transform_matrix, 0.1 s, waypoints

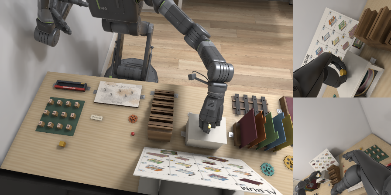R 424 26 403, 21 93 -31, 93 -29 -22, 96, tips 15 -12 123, 21 106 124, 4 106 125, -13 107 122, -28 104 102. L 628 583 131, 21 29 -94, -95 30 -12, 15, tips 13 -32 124, 24 -61 125, 6 -62 126, -10 -43 56, -22 -42 51. Base. Camera 947 431 860, -47 -14 -87, -23 97 -3
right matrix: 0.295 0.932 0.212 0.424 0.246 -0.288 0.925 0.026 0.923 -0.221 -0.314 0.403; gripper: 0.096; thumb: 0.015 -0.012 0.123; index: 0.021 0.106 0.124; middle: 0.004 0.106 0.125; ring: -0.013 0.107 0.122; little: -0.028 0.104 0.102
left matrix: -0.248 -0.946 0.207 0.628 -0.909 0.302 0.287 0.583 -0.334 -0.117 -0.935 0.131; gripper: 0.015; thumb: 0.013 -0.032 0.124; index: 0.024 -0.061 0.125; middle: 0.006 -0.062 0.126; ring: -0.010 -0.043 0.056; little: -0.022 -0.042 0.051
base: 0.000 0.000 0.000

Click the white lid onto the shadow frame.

right matrix: 0.296 0.932 0.212 0.424 0.246 -0.288 0.925 0.026 0.923 -0.221 -0.315 0.403
left matrix: -0.256 -0.947 0.193 0.628 -0.909 0.304 0.284 0.583 -0.328 -0.103 -0.939 0.107; gripper: 0.000; thumb: 0.016 -0.042 0.121; index: 0.023 -0.055 0.123; middle: 0.006 -0.056 0.123; ring: -0.010 -0.044 0.056; little: -0.021 -0.041 0.052
base: 0.001 0.000 0.000
